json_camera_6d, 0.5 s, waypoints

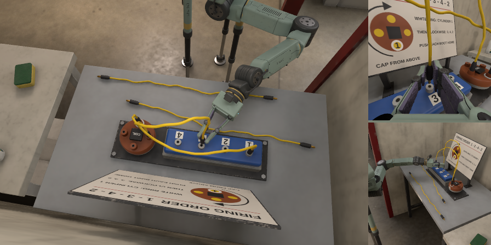R 67 43 802, -59 79 -14, -80 -55 24, 15. Base. Camera 922, -2 -38 -93
{"arm": {"position": [0.067, 0.043, 0.802], "rotation": [-0.112, -0.250, -0.962, -0.797, -0.555, 0.237], "gripper": 0.015}, "base": [0.000, 0.000, 0.000]}

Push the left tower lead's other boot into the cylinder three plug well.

{"arm": {"position": [0.065, 0.046, 0.805], "rotation": [-0.114, -0.250, -0.962, -0.798, -0.554, 0.238], "gripper": 0.000}, "base": [0.000, 0.000, 0.000]}
